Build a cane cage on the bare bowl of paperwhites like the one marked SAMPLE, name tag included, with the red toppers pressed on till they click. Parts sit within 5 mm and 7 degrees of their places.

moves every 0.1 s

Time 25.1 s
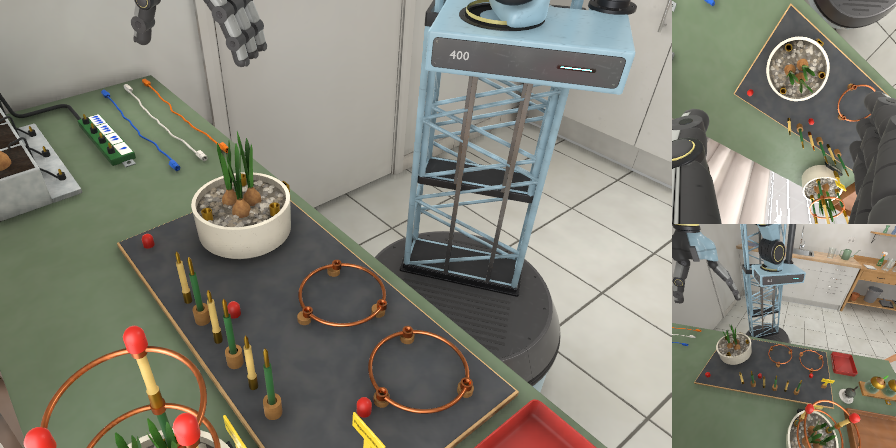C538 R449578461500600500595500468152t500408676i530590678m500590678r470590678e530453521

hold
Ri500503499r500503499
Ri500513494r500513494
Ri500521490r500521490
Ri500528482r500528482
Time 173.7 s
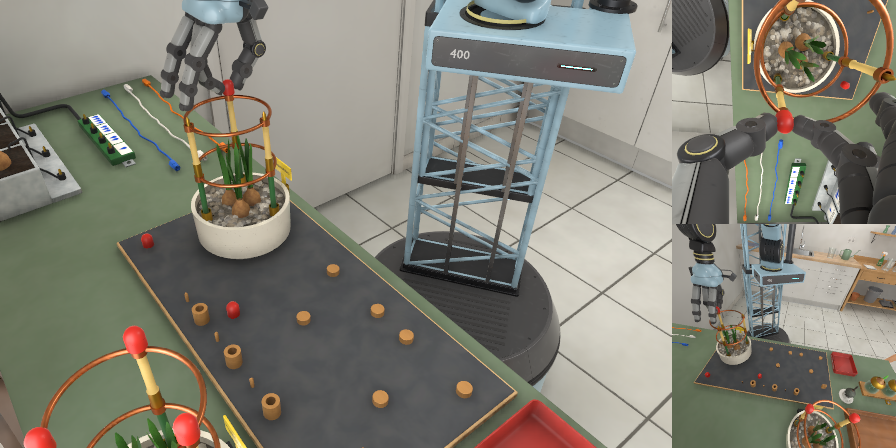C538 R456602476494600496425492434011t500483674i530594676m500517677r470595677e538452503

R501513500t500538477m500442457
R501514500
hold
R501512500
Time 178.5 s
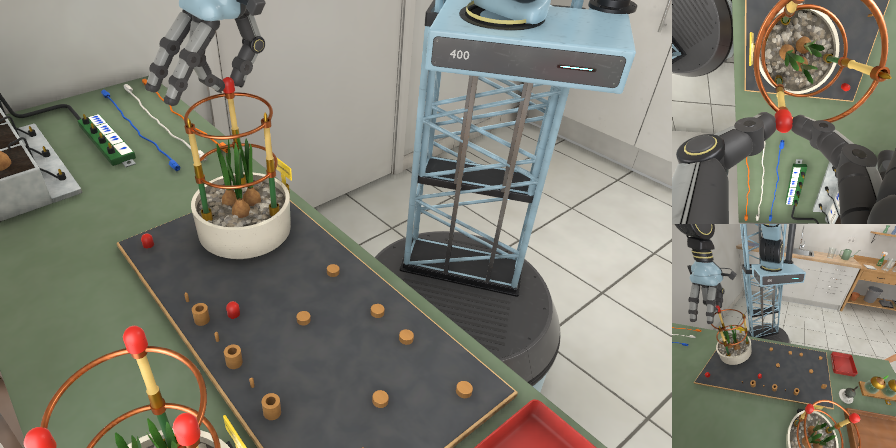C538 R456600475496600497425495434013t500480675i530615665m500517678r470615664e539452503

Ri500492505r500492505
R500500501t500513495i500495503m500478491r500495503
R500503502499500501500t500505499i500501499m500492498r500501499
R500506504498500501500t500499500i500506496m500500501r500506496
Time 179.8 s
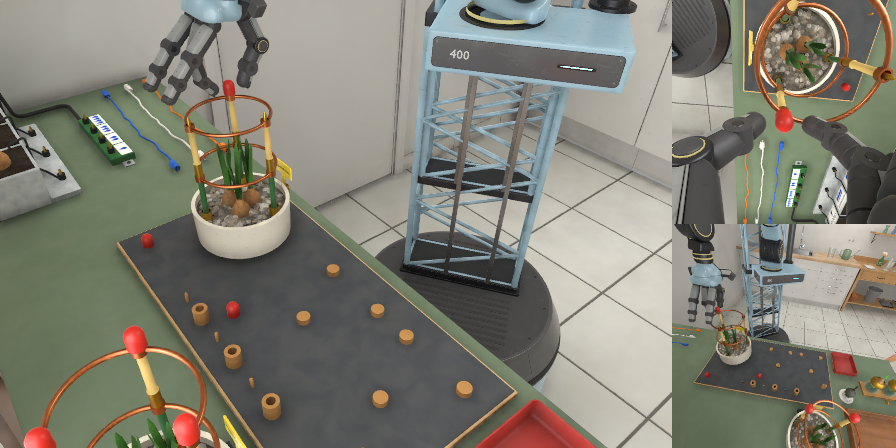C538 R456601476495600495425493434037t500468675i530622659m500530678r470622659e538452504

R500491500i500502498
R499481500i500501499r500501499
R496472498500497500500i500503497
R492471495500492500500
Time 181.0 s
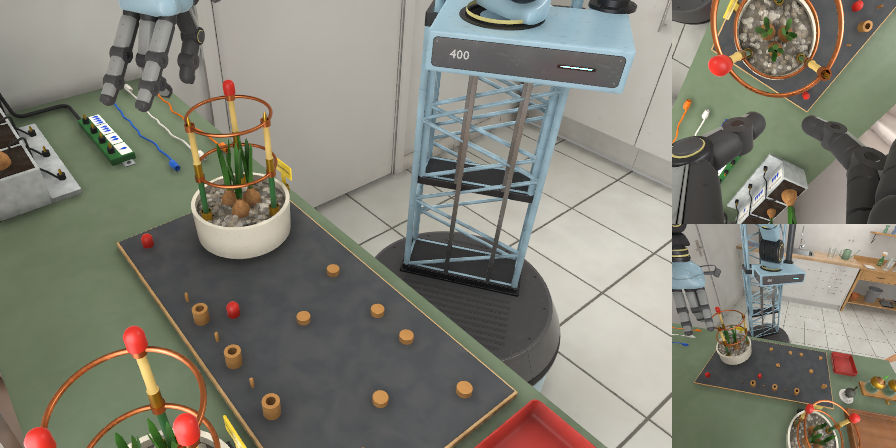C538 R437596463499600494469494405037t500468675i530622659m500529678r470621660e525459500

R480513488500482500500
R480513487500482500500
R480514487500481501500r500503497
R481515488500481501500
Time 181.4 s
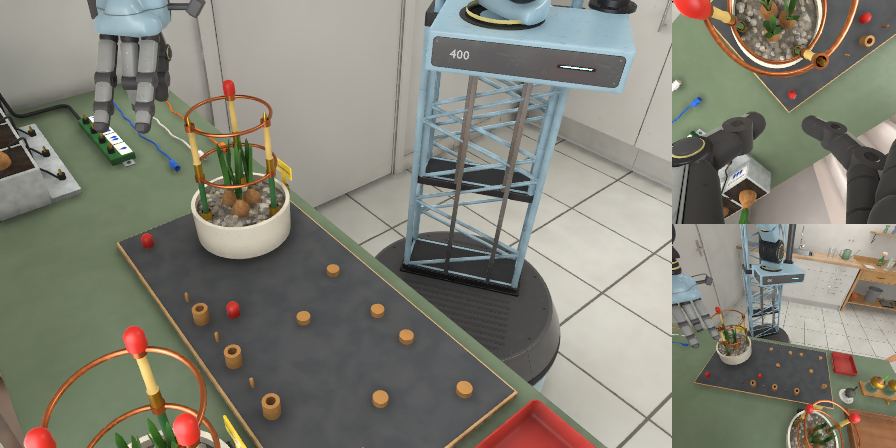C538 R428601457501600494496494400037t500468675i530622659m500529678r470621660e514465498

R482518489500481500500
R483520490500481500500r500503497
R484523490500481500500
R485525491500481501500
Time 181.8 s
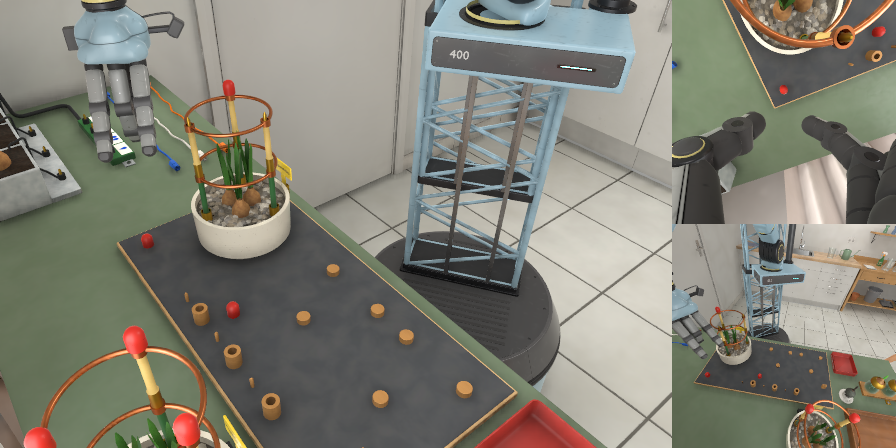C538 R421610453503600495524495403037t500468675i530622659m500529678r470619662e504473496

R487528491500481501500r500503497
R488533493500482501500
R491540493500486500500r500503497
R493545495500491500500r500507494
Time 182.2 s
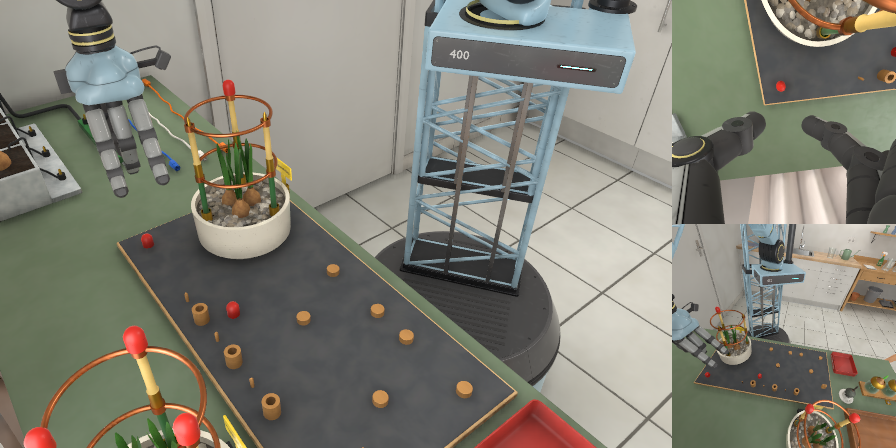C538 R416624450504600496548495412037t500468675i530622659m500529678r470618663e494484495

R496545497
R499543500
R500538500r500503497
R501535500
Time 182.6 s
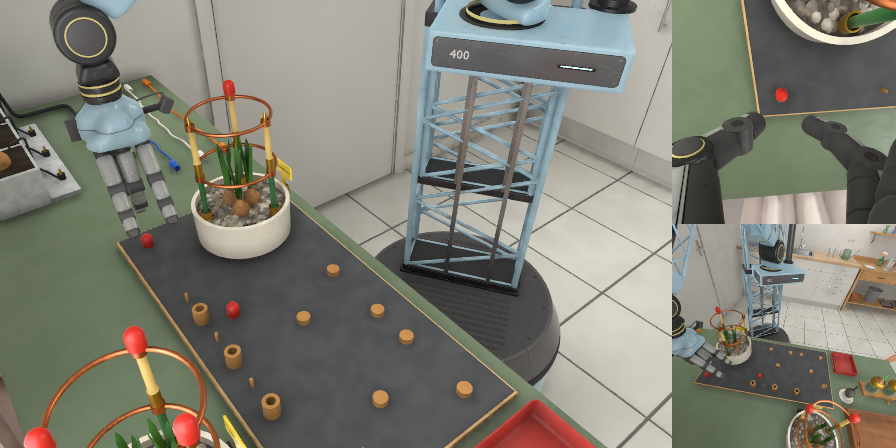C538 R415642449504600496551495414037t500468675i530622659m500529678r470624657e486494492

R500530500
R500525500
R500520500
R501515500
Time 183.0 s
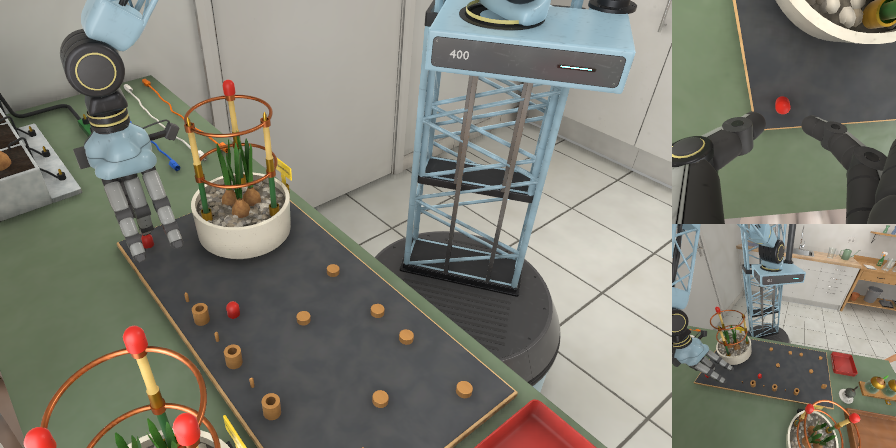C538 R414653449504600496551495414037t500468675i530622659m500529678r470624657e482501490

R501509500
hold
hold
hold
hold
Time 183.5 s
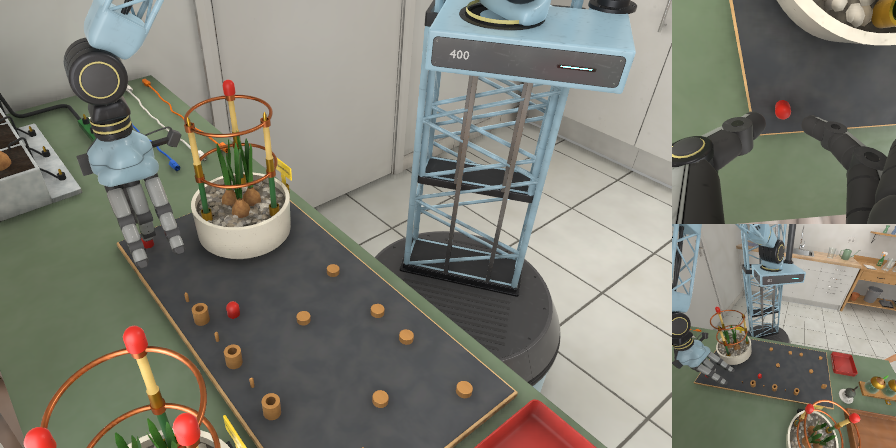C538 R415656449504600496551495414037t500468675i530622659m500529678r470624657e481502490

R501507500500499501500t500501500i500502498m500499500
R501513500t500504500m500496500
R501516500500499500500
R500513500t500504500m500496500
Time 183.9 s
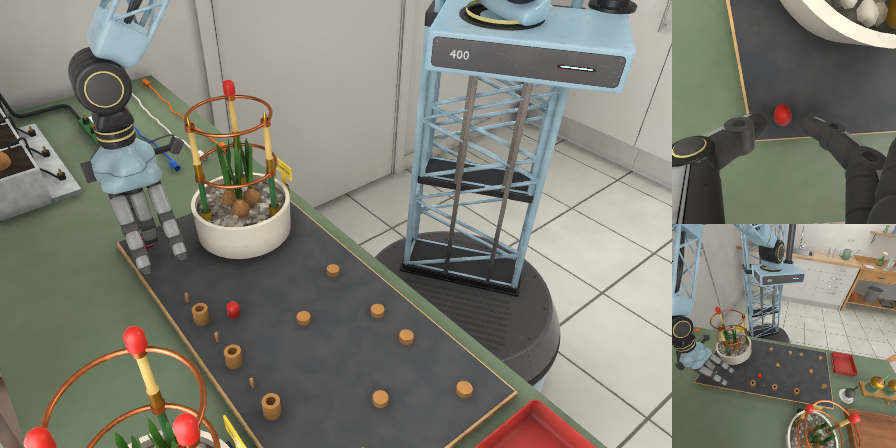C538 R415660449503600496552495415032t500471675i530622660m500527678r470624657e480505489

R500510501t500504500m500496500
R500505500t500504500m500496500
Rt500504500m500496500
Rt500504500m500496500
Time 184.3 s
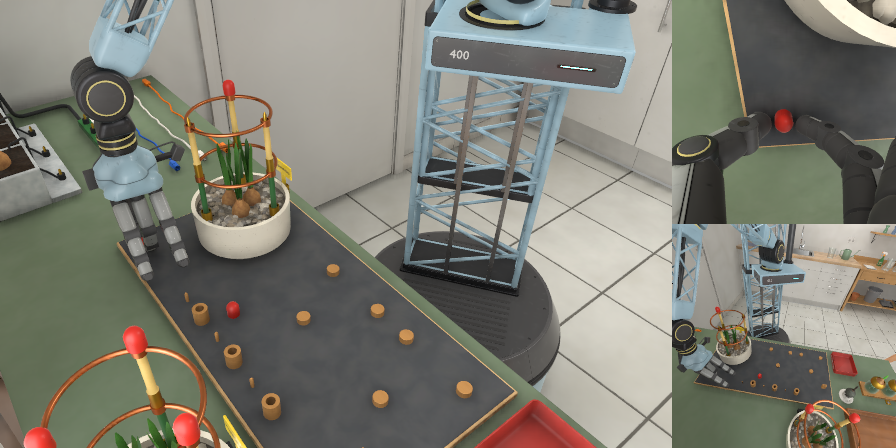C538 R415663449503600496552495415024t500475675i530621660m500522678r470624657e478507489

Rt500504500m500496500
Rm500496500
Rt500504500m500496500
Rt500501500m500499500
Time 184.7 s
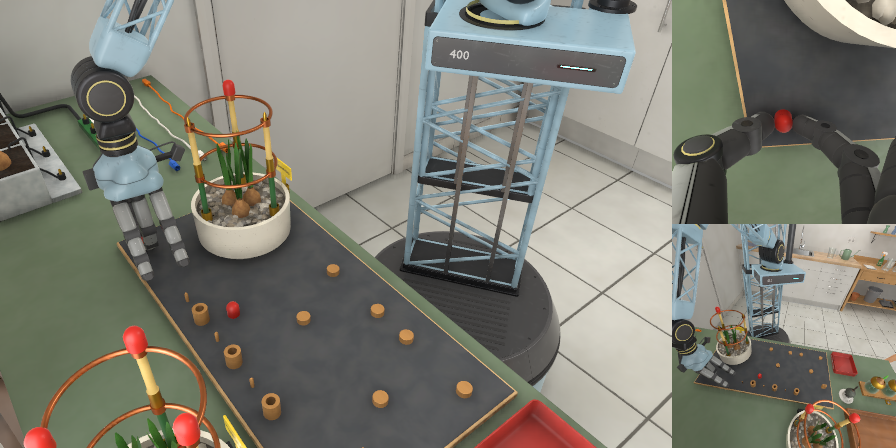C538 R415663449503600496552495415017t500478675i530621660m500519678r470624657e479507489

Rt500514494i500501499m500478490r500497503
R500494500500499500500t500529485i500498502m500456473r500493506
R500486500500498500500t500540476i500494505m500444457
R500477500500496500500i500492506m500445459r500492506
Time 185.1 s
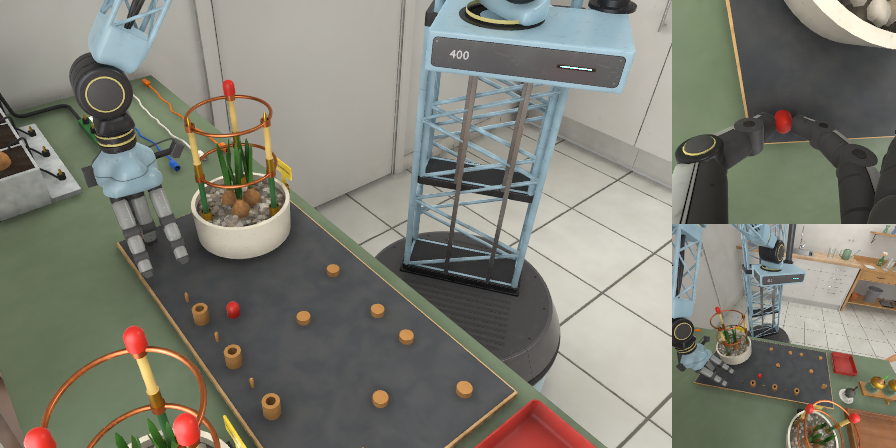C538 R415660449503600496553495415012t500481674i530619662m500516677r470619662e479505489

R501471499500494500500i500492506r500492506
R503464497500491500500t500537478i500493505m500445459r500492506
R505458493500488500500i500493505r500492505
R510455487500486500500i500494504r500492505
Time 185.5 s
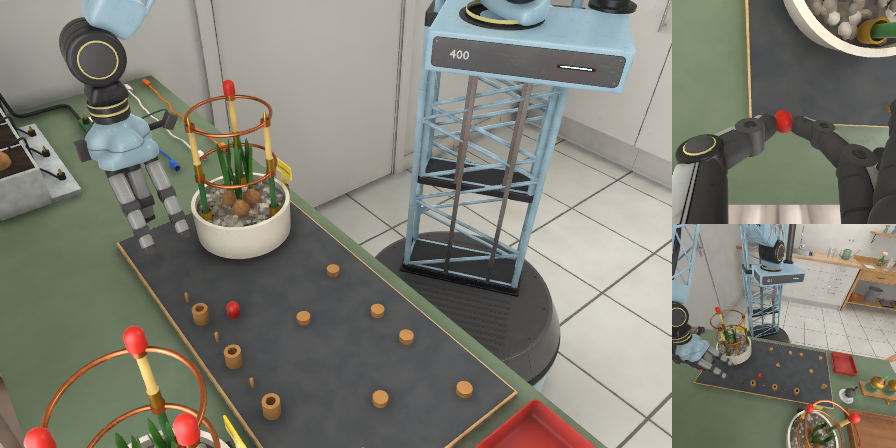C538 R416646447503600496564495423011t500482674i530610669m500516677r470610668e484496493

R515454482500484499500r500492505
R518455478500482499500i500499500r500492505
R519457476500481499500i500499500r500492504
R520459475500482499500i500498501r500495502
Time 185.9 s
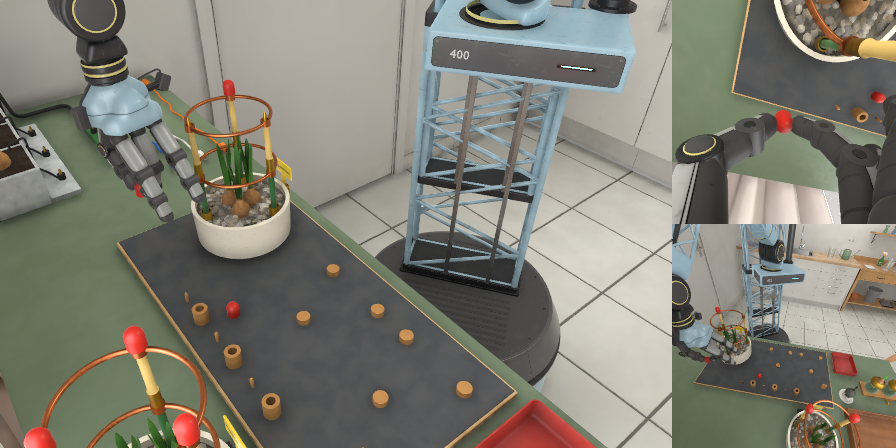C538 R423627439504600497581495442011t500482674i530606671m500516677r470601674e492485494

R520460476500482500500i500495503r500497501
R521459480500482500500i500494503r500496501
R522458484500482499500
R523457494500482499500
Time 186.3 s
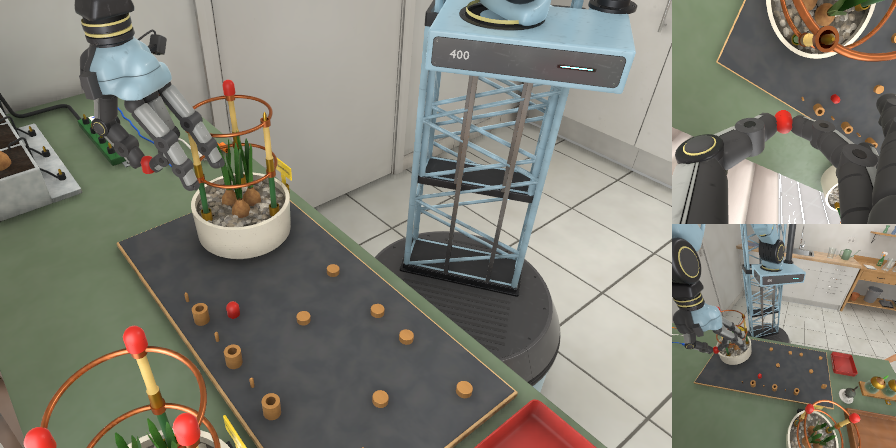C538 R432609430504600498594495466011t500482674i530600674m500516677r470595676e501476496

R522459504500483499500i500497501r500499501
R520465517500485500500
R516474525500487499500i500496501
R512481529501489499500
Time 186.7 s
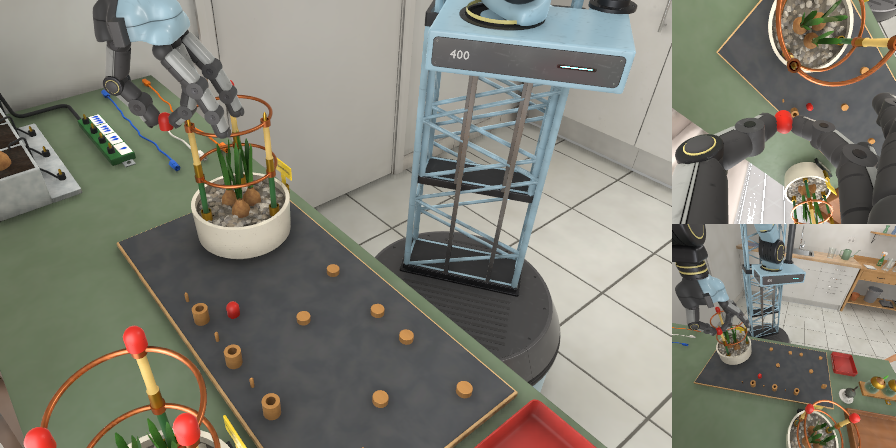C538 R441594436504600499599495488011t500482674i530596675m500516677r470595676e510466504

R510487528501491499500
R508495525500493499500
R507503520500494499500
R503510512500496500500
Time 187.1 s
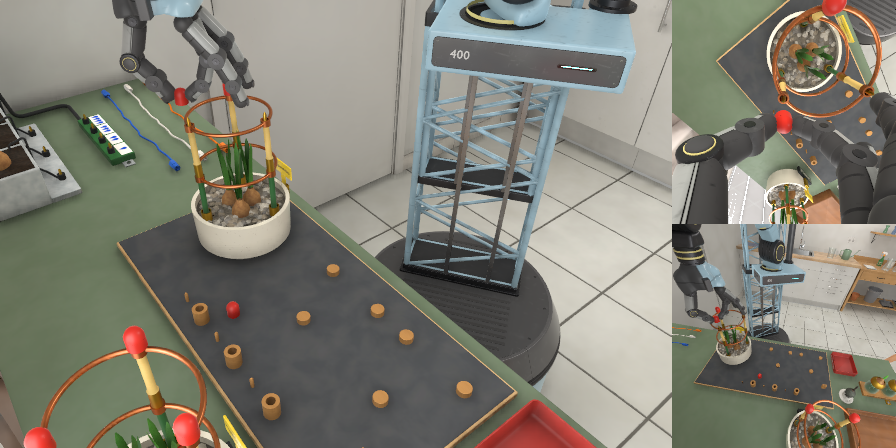C538 R444592447505600500600495500011t500482674i530595676m500516677r470594677e515462510

R501513503500497500500
R500509500
hold
hold
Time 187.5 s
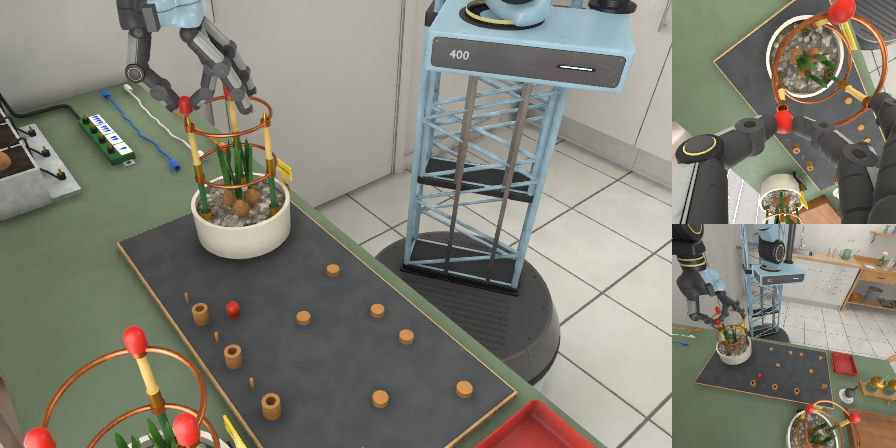C538 R444595448505600500600495503011t500482674i530595676m500516677r470594677e514463511

hold
R499504501499500498500
R499508502499500497500
R499510502
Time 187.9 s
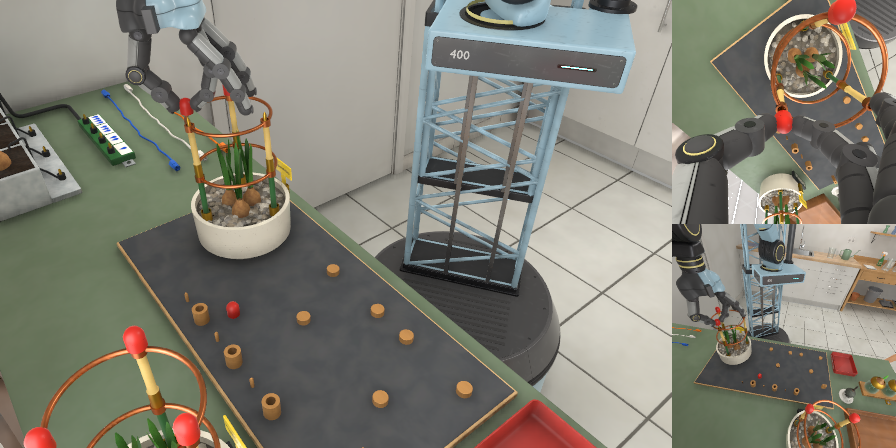C538 R444597448507600499600493503011t500482674i530595676m500516677r470594677e512464511

R500510500
R501511500
R501512501
R500511501
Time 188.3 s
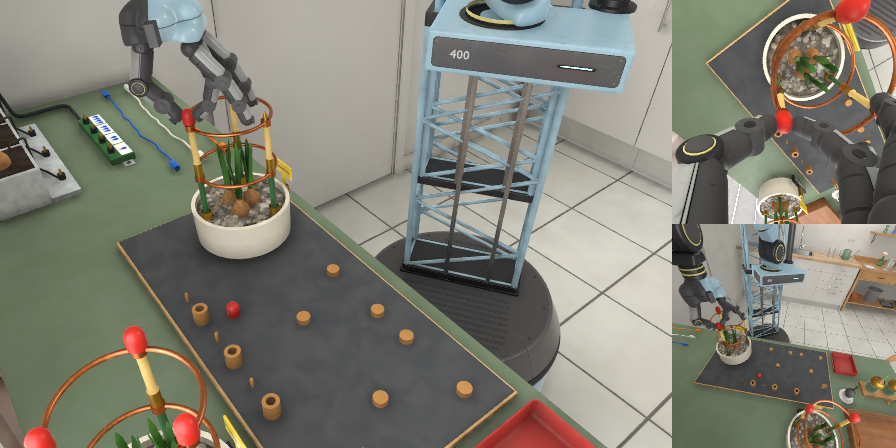C538 R444601448508600499600492503011t500482673i530595676m500517676r470594677e510465510

R501511500
R501512500
R500510500500500499500
R501507501
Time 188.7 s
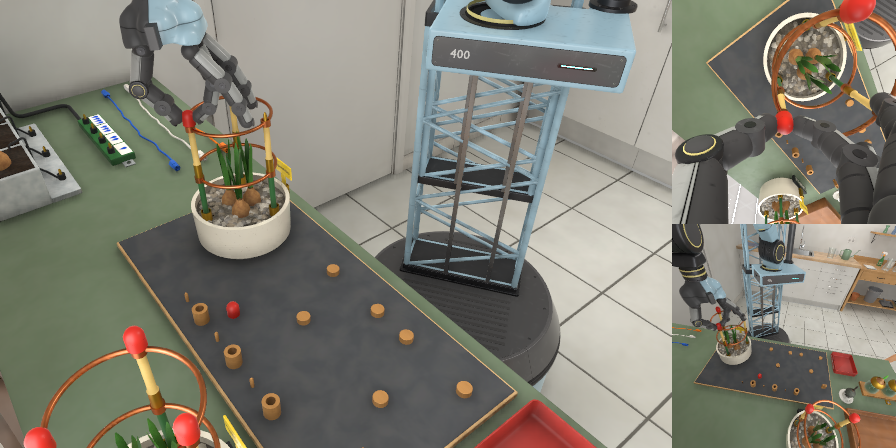C538 R444602448508600499600492503011t500482673i530595676m500517676r470594677e509466510

R501504501
R501503500
hold
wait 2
R501499500
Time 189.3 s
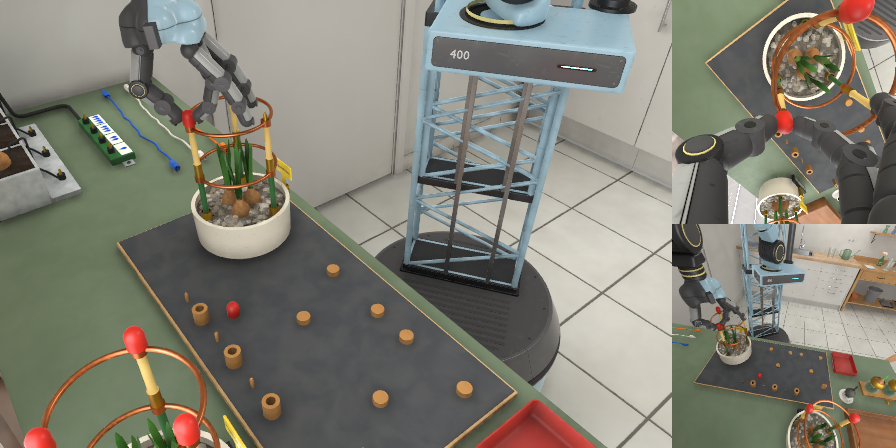C538 R444602448508600499600492503011t500482673i530595676m500517676r470594677e509466511

R501495500
hold
R500497500
hold
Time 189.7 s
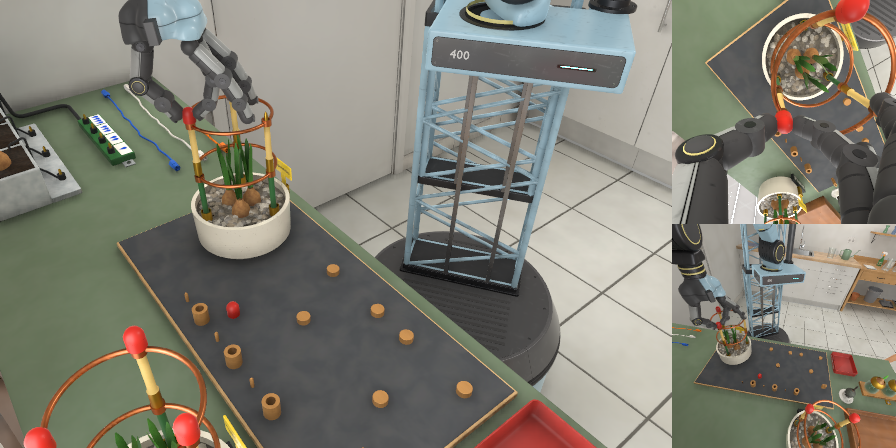C538 R444600448508600499600492503011t500482673i530595676m500517677r470594677e510465511

hold
hold
R499503500499500499500t500527487m500457475
R499505500t500508497m500486495
R499504501499500499500t500499500m500499500
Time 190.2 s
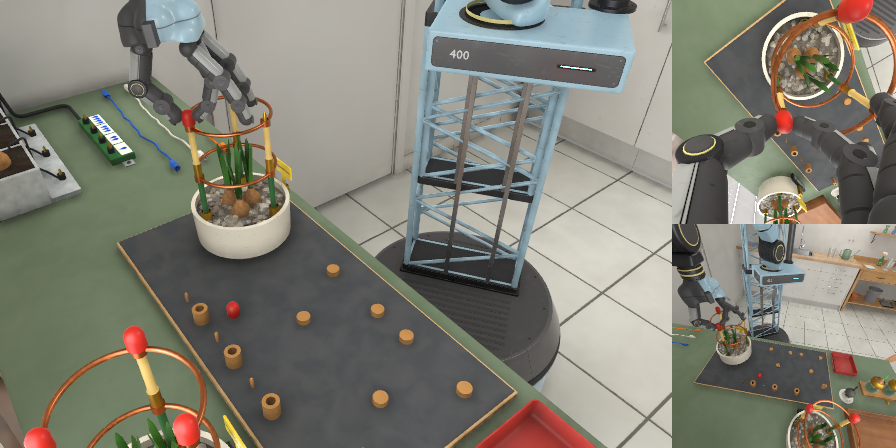C538 R444601448509600498600491503013t500481674i530595676m500518677r470594677e509466511

Rm500501500
hold
Rt500500499
Rt500497500i500502499m500502500r500502499
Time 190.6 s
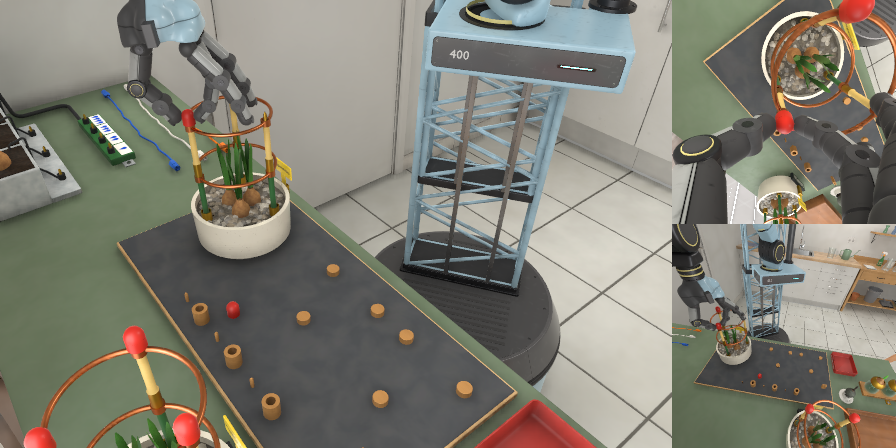C538 R444601448510599498599490503016t500480673i530595676m500520678r470594677e509466511

Rt500490501i500512494m500508500r500513494
Rt500486502i500520489m500511500r500519489
Rt500489502m500509500r500522486
Rt500495501i500515490m500504500r500517487
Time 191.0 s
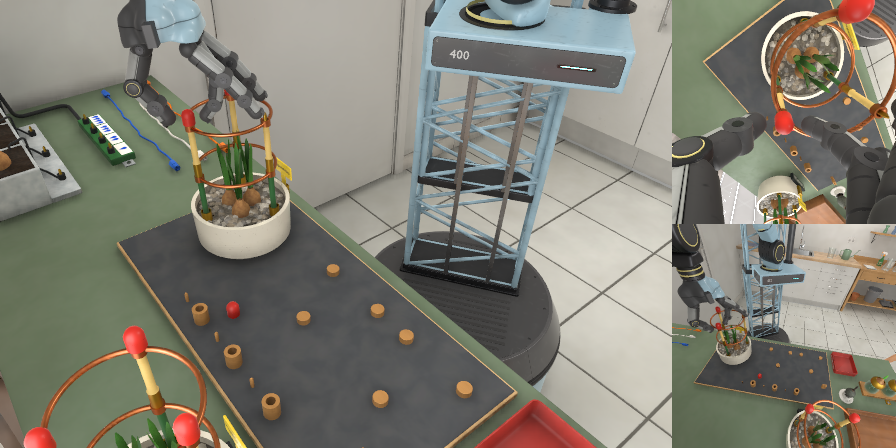C538 R444601448510599498599490503038t500468675i530613666m500529678r470614665e509466511

R500497500t500499501i500512491r500512490
R500489500500501500500i500510492r500507494
R501481497500502500500r500505497
R504478489500504500500
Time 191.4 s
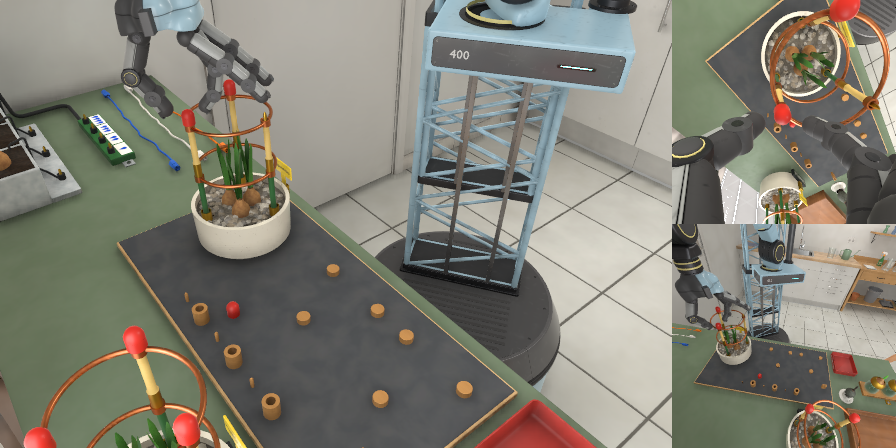C538 R444596448510599497600490501038t500468676i530623658m500530678r470624657e511464512

R507483480500506500500
R510502471501508500500
R513521467501510500500
R512536467500512501500
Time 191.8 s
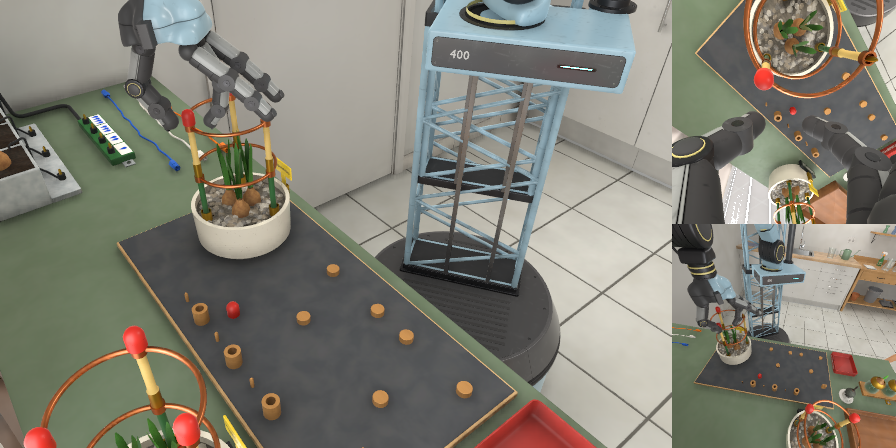C538 R449599435509600497599491487038t500468676i530624657m500530678r470624657e512465506

R511541470500513501500
R511544473500514501500
R510545473500514501500
R510545474501514501500
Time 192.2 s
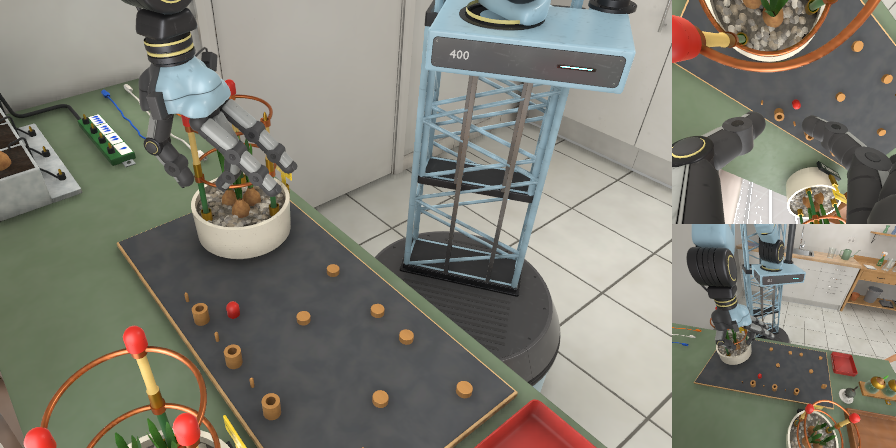C538 R453618424508600496594492467038t500468676i530624657m500530678r470624657e506472494

R510544475501514501500
R509544477500514501500
R508541479500512501500
R508537480500510501500
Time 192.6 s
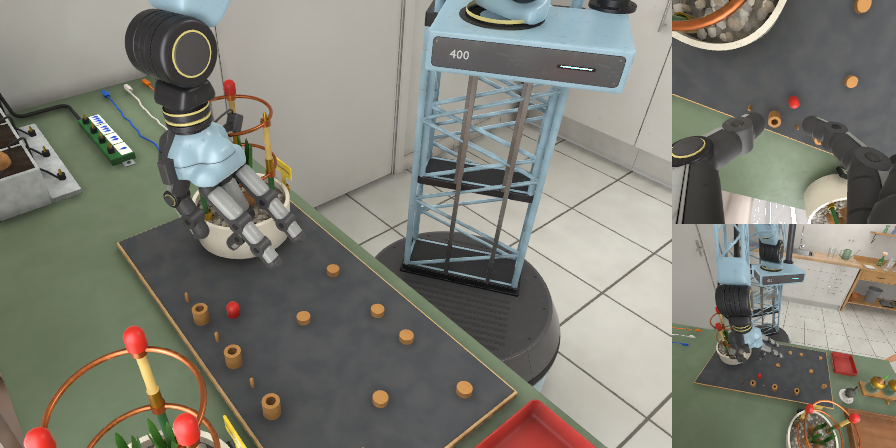C538 R457636414506600496586493450038t500468676i530624657m500530678r470624657e502482480

R507534481500509501500
R506531484500508501500
R505527488500507501500e500516477
R504524491500505501500
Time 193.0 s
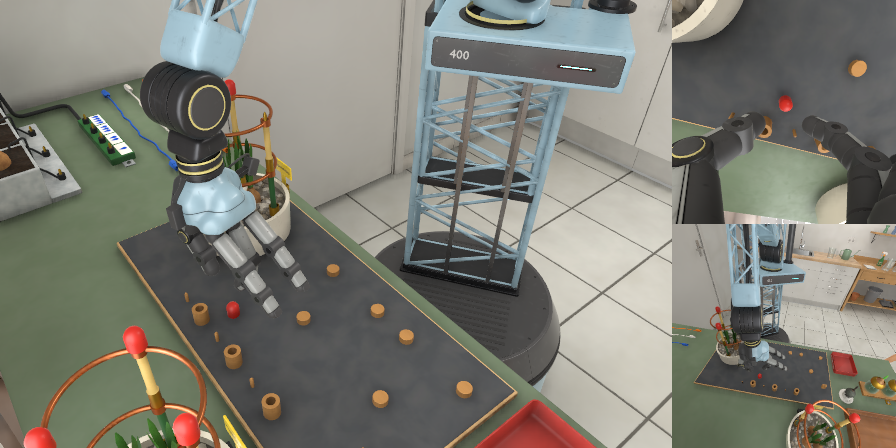C538 R460649408505600496580494440038t500468676i530624657m500530678r470624657e501490470

R503521494500504501500
R501518498
R500513499500502500500
R500507499
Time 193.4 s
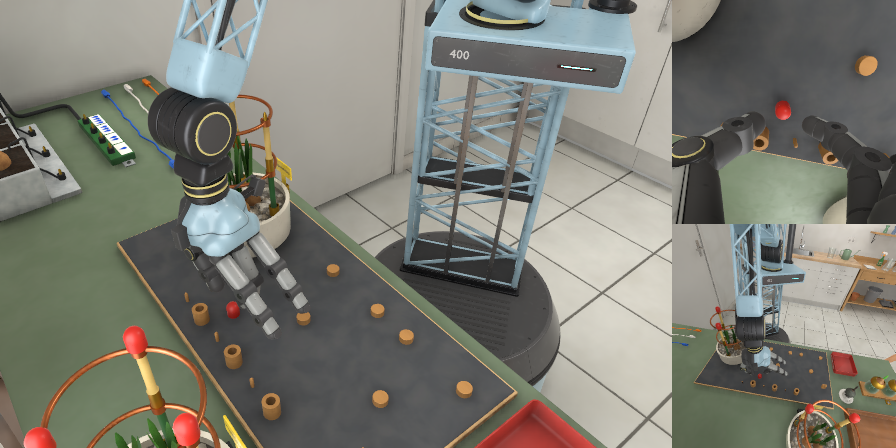C538 R460656407505600497577494437038t500468676i530624657m500530678r470624657e500495465

hold
hold
hold
hold
R500507499t500502500m500499500
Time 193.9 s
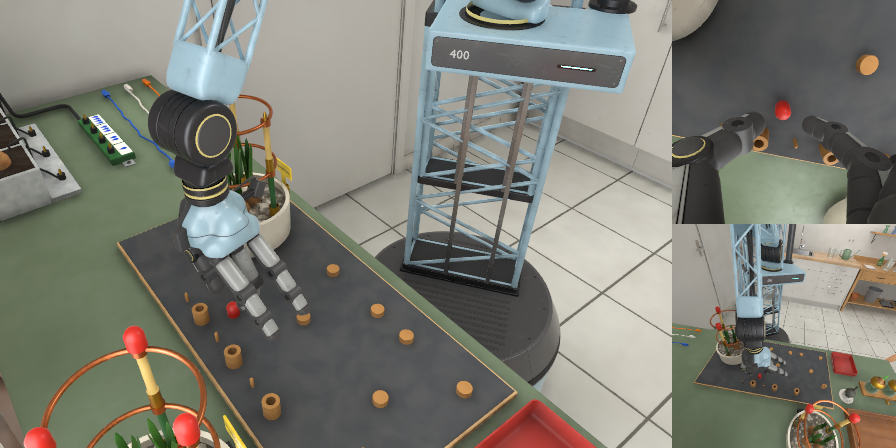C538 R460656406505600496577494437038t500468676i530624657m500530678r470624657e500496465

R500514498t500505500m500496500
R501518499
R501516500500500501500t500505500m500496500
R500510500t500505500m500496500
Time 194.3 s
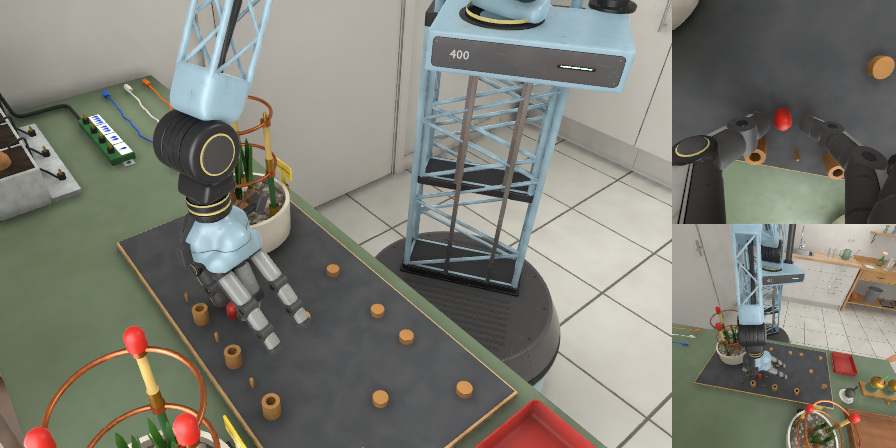C538 R460663406504600497578495437029t500473676i530624657m500526678r470624657e498500462

R500506500t500505500m500496500
Rt500505500m500496500
Rt500505500m500496500
Rm500496500
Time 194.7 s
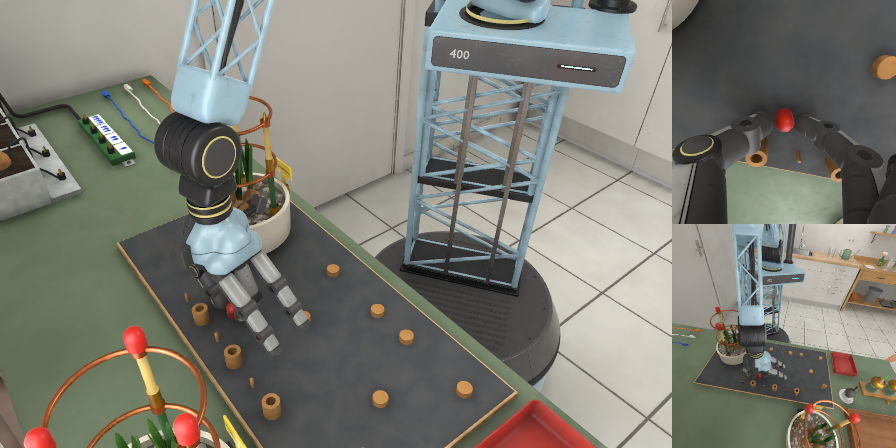C538 R460663406503600497577496437021t500476676i530624657m500521678r470624657e498500462

Rt500505500m500496501
Rt500505500m500496501
Rt500506500m500496501
R502502499m500494500
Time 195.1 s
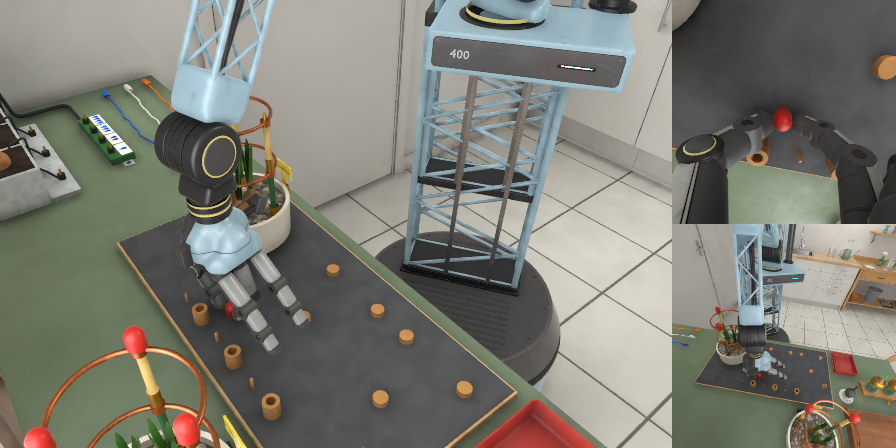C538 R459663406503600497577496437017t500478677i530624657m500518679r470624657e498500462

R502497499t500509497i500499501m500487495r500499501
R502490500t500525488i500495505m500464480r500494505
R502480502499499499500t500538477i500493506m500446460r500493506
R504472504t500541474i500492506m500443454r500492506
